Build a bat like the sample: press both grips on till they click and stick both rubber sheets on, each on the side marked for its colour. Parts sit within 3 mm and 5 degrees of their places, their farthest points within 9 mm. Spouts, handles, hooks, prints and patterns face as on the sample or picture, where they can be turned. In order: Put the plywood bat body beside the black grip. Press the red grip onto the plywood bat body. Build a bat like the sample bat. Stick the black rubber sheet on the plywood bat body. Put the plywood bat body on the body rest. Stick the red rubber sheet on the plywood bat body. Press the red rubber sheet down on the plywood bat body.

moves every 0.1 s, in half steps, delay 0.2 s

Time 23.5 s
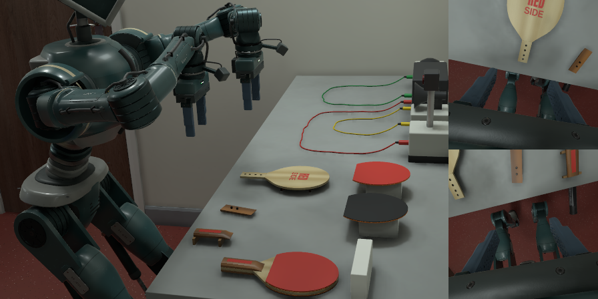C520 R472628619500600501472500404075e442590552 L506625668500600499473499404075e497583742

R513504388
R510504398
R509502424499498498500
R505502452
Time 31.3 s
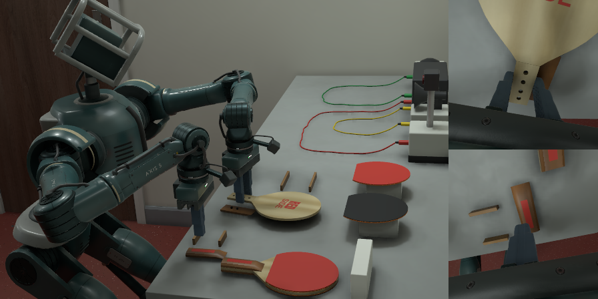C520 R472668574500600500473500404000e411634536 L497673628500600500452500412030e499623703

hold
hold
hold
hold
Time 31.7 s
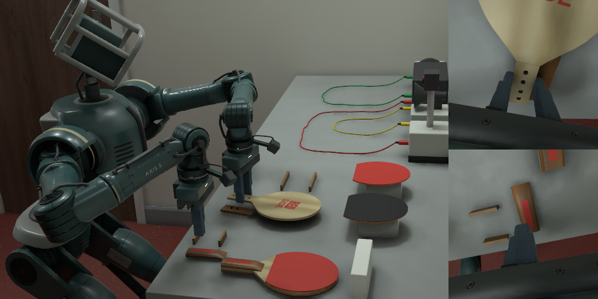C520 R472668574500600500473500404000e411634536 L497673628500600500452500412030e499623703

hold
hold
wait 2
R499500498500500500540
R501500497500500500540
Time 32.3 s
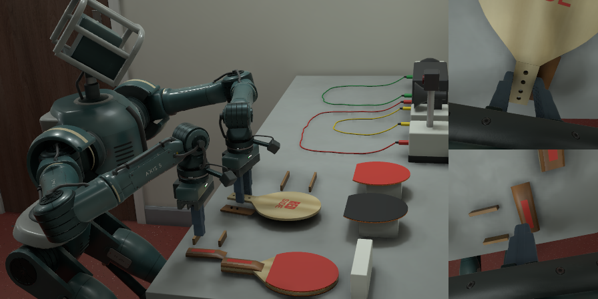C520 R472668574500600500473500404000e411634536 L497673628500600500452500412030e499623703

R500500496500498500540
R500500496501498502540
R501498493501498502540
R501498493501498502540
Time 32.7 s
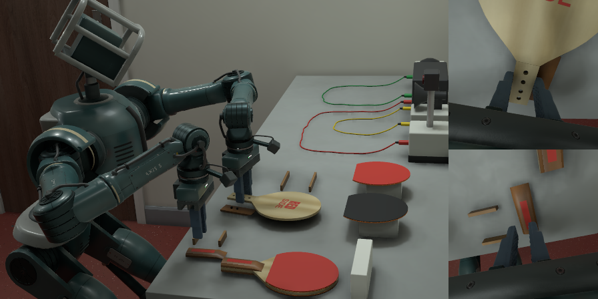C520 R472668573499600500474500403026e410634536 L497673628500600500452500412030e499623703

R501500493501498502535
R501500493
hold
R500500496
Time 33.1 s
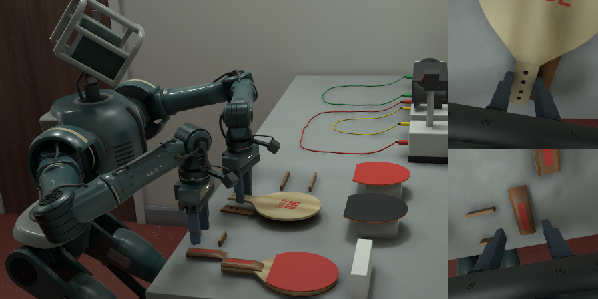C520 R472668571498600501475500403067e411634536 L497673628500600500452500412030e499623703

hold
hold
hold
R500506500499500498477
R501514502
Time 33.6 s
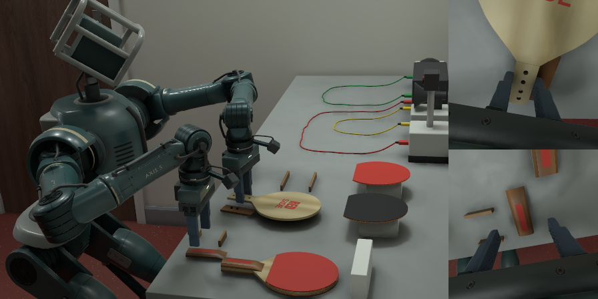C520 R472668571498600501475500403070e410634535 L497673628500600500452500412030e499623703

R499526503498498496500
R500534500498498494500
R500532500
R500528500499500498500
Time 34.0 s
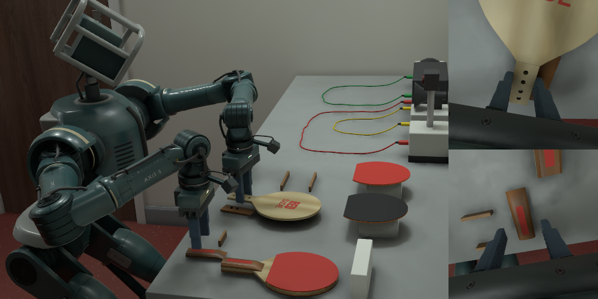C520 R472673571501600500476500403047e408636535 L497673628500600500452500412030e499623703

R500522500499500498500
R500516500
R500510500
R500506500
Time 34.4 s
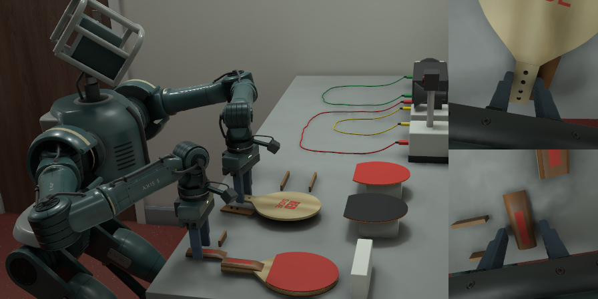C520 R472678571502600499476500403047e407638535 L497673628500600500452500412030e499623703

hold
hold
R500500500500500500460
R500500500500500500460
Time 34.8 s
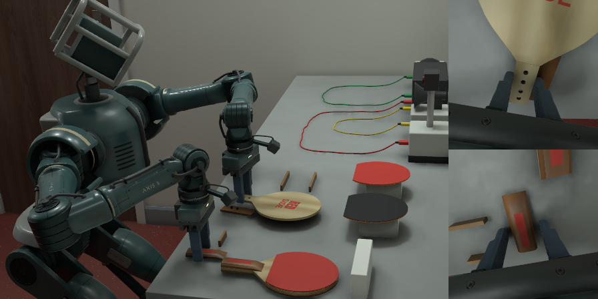C520 R472679571502600499476500403047e407638535 L497673628500600500452500412030e499623703

R500500500500500500460
R500500500500500500466
hold
hold
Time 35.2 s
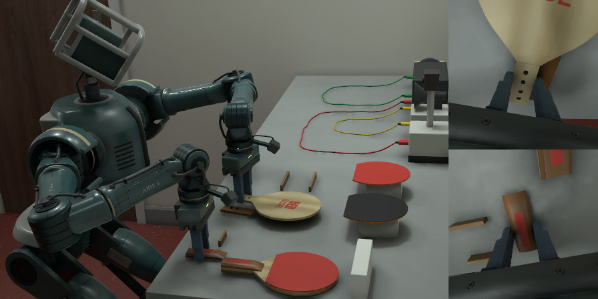C520 R472679571502600499476500403029e407638535 L497673628500600500452500412030e499623703

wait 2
R500496500
R500490500
R500484500
R500480500
R500476500501500502500
